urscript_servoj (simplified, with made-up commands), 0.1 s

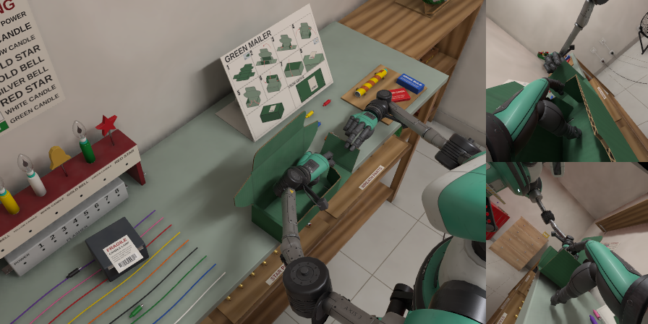R joints 29 49 0 48 133 -114 -106, 427 -405 65, 18 80 -58, -2 59 81, 96, tips 15 -12 123, 24 106 124, 6 106 125, -10 41 66, -22 39 59. L joints 81 -7 -93 52 -45 37 100, 475 -282 39, 5 -43 -90, 23 88 -41, 87, tips 14 4 124, 24 -98 125, 7 -99 125, -10 -40 66, -22 -39 59. Torso joints 220. Base. Camera 221 587 1142, 33 -55 -76, -86 -51 0
right: servoj([0.5021, 0.8521, 0.0062, 0.8336, 2.3272, -1.9833, -1.8504])
right: rq_move(0)
right: set_thumb([0.015, -0.012, 0.123])
right: set_index([0.024, 0.106, 0.124])
right: set_middle([0.006, 0.106, 0.125])
right: set_ring([-0.010, 0.041, 0.066])
right: set_little([-0.022, 0.039, 0.059])
left: servoj([1.4072, -0.1183, -1.6301, 0.9158, -0.7927, 0.6395, 1.7460])
left: rq_move(24)
left: set_thumb([0.014, 0.004, 0.124])
left: set_index([0.024, -0.098, 0.125])
left: set_middle([0.007, -0.099, 0.125])
left: set_ring([-0.010, -0.040, 0.066])
left: set_little([-0.022, -0.039, 0.059])
set_torso([0.220])
set_base([0.000, 0.000, 0.0000])

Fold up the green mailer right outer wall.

right: servoj([0.5107, 0.8510, 0.0028, 0.8249, 2.3248, -1.9866, -1.8510])
right: set_thumb([0.015, -0.011, 0.123])
right: set_index([0.024, 0.106, 0.125])
right: set_little([-0.021, 0.039, 0.059])
left: servoj([1.3884, -0.1245, -1.6191, 0.8961, -0.7882, 0.6463, 1.7176])
left: rq_move(20)
left: set_thumb([0.015, 0.005, 0.124])
left: set_middle([0.006, -0.099, 0.125])
left: set_little([-0.021, -0.039, 0.059])
